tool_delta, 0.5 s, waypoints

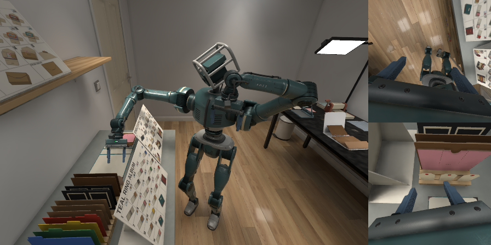R -366 649 694, 4 79 -62, -96 -14 -25, 66. L 194 379 653, 0 100 0, -85 0 52, 110. Base. Camera 1649, 1 50 87, 100 -2 0

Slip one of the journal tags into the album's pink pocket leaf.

R516492518499491530500 L500500500 B500500500
